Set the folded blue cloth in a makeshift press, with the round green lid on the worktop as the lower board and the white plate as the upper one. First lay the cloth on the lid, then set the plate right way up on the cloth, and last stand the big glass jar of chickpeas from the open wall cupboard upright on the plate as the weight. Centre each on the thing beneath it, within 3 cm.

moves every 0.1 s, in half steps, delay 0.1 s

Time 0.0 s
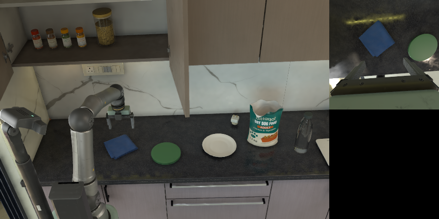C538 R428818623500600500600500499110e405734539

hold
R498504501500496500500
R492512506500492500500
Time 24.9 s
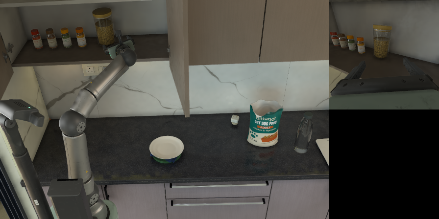C538 R431700648466516593593488536109e405722523

R459466574495502519500
R464478565498502514500
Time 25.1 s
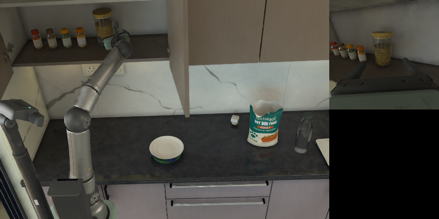C538 R426696657466516593593496535109e408724529

R474490551500500508500
R484498535
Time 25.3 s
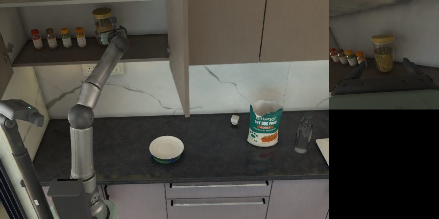C538 R422694663465515593594500535109e410725534

R496498515
hold
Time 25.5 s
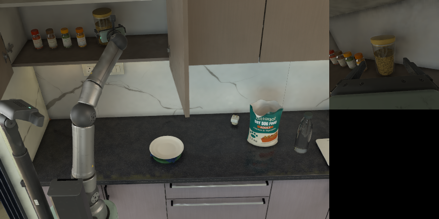C538 R422694665465515593594500535109e410725535

R500500500
hold
R499502502
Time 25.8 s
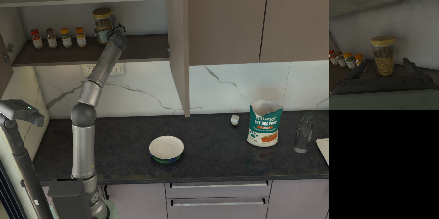C538 R422694665465515593594500535109e410725536

R494502513
R488506530
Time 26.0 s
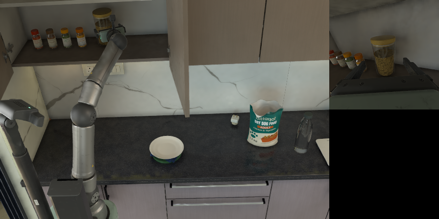C538 R422694665465514593594500535109e410725537

R481510549
R476510560
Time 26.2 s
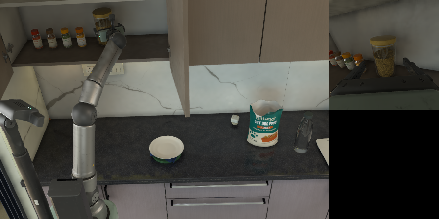C538 R420695670465515593594500535109e411727541

R477508560e515520552
R481506553e514522549
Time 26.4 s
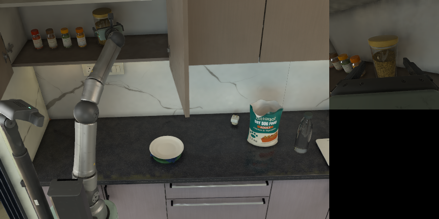C538 R417696677465515593594499535109e413729547

R487502540
R487502534
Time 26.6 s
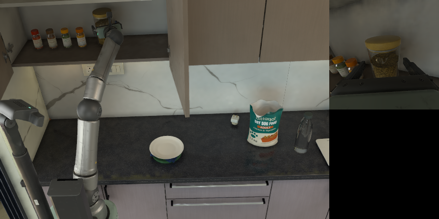C538 R416697681465515593594500535109e413730550

R491500526
R492500521
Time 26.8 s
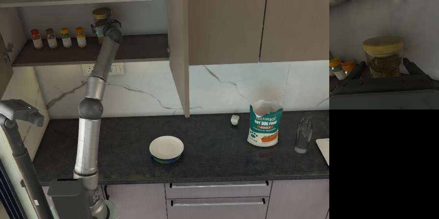C538 R414697685465515593594500535109e414733556

R495500511
hold
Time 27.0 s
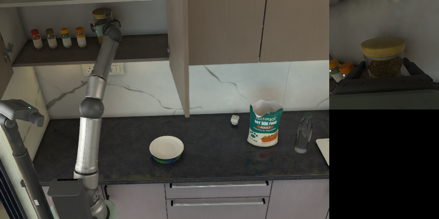C538 R413697687465515593594499535109e414734557

hold
R500500500500500500460
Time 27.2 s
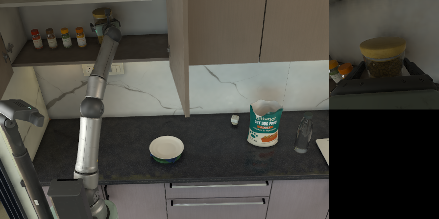C538 R413697687465515593594499535109e414734557

R500500500500500500460
R500500500500500500460
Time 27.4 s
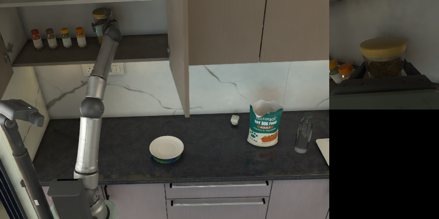C538 R413697687465515593594499535092e414734557

R498500499500500500490
R498500499500500500490
R498500499500500500490
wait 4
R502486494
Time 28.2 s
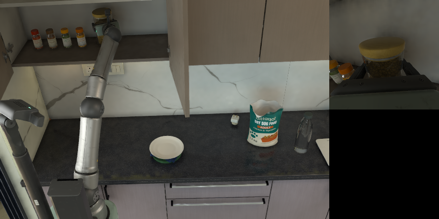C538 R413697687465515593594499535092e414734557

R504474485
R510466461
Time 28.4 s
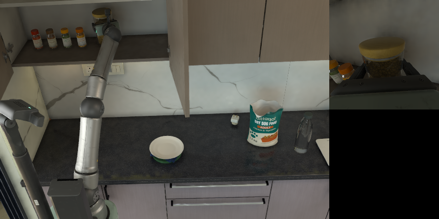C538 R413696687465516592594500535092e414734558

R517466436
R523472415
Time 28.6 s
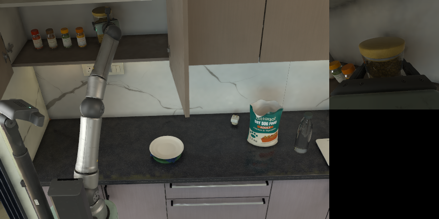C538 R415693682465515592594500535092e413731552

R524480403
R522486396502498501500
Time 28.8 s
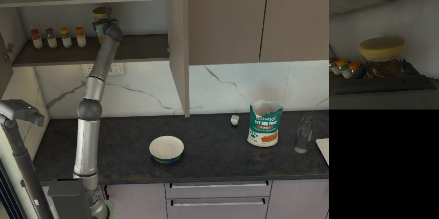C538 R417691675465515592594500535092e413729547

R522492394
R526494395500498500500
